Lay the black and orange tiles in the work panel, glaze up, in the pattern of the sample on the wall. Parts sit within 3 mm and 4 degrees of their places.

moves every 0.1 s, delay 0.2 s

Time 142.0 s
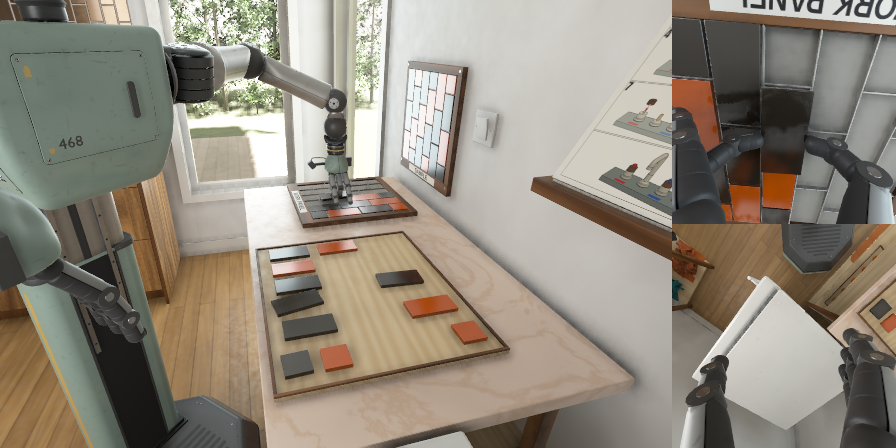C526 R442561307500600500552500586126t500425645i523574647m500574647r477574647e370471298 L503626560500600497477503597042t500531630i523400631m500471631r477399631e439518557

L499505499500500501500
L499503499
L499501500
L499501500i500497497m500514495r500497498
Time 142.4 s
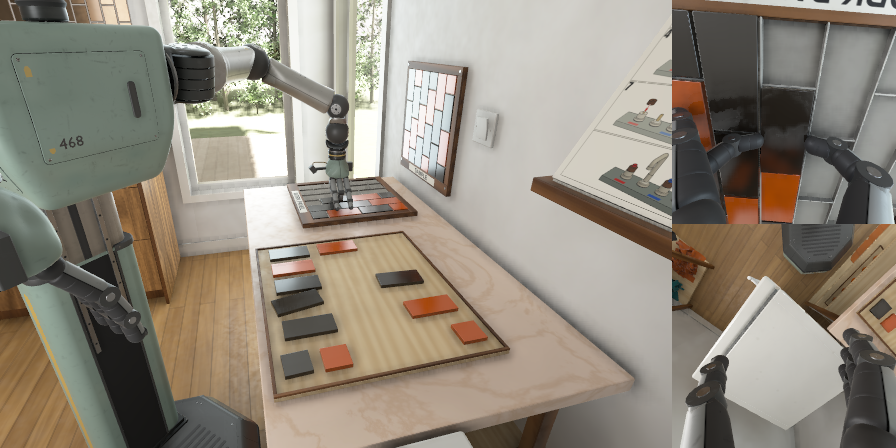C526 R442561307500600500552500586126t500425645i523574647m500574647r477574647e370471298 L503629560499600496476503597042t500531630i523400631m500471631r477399630e441519556

hold
hold
Lt500494498i500498499m500507498r500501500
Lt500501500i500499500m500501500r500502501
Lm500499500
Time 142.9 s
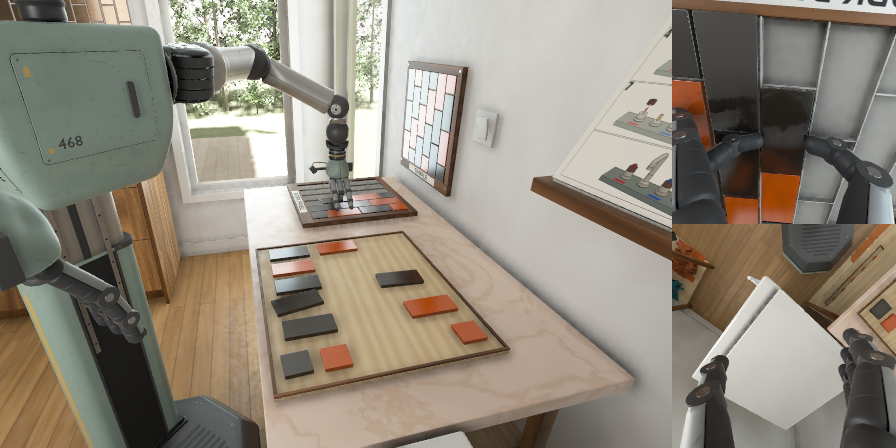C526 R442561307500600500552500586126t500425645i523574647m500574647r477574647e370471298 L503629560499600496476503597042t500531630i523399631m500471631r477397629e442519556

Lt500501500
Lt500502500i500501501
Lm500497501
Lt500504500m500496501r500500501
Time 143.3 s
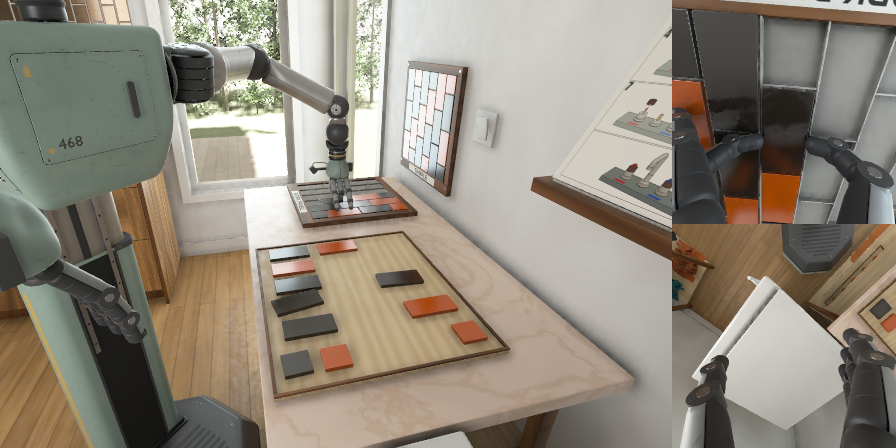C526 R442561307500600500552500586126t500425645i523574647m500574647r477574647e370471298 L503629560499600496476503597043t500532629i523400631m500471630r477399630e442519556

Lm500495501
Lt500504501
Lm500495502r500501501
L498496500t500502501m500495502
L498490500r500500499
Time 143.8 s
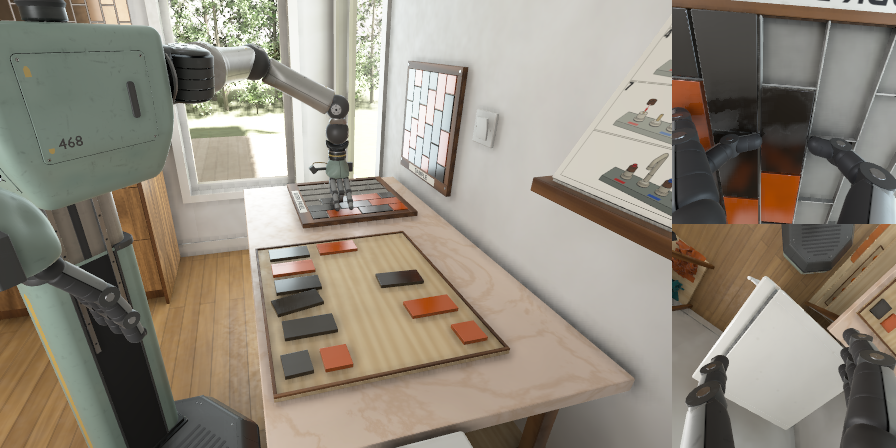C526 R442561307500600500552500586126t500425645i523574647m500574647r477574647e370471298 L503629560499600496476503597048t500534629i523400631m500469630r477399630e442519556

L500484496m500498501
L503478489t500499499i500499499m500502499r500498498
L507480478t500498499i500498498m500503499e501502500
L512487465r500496496
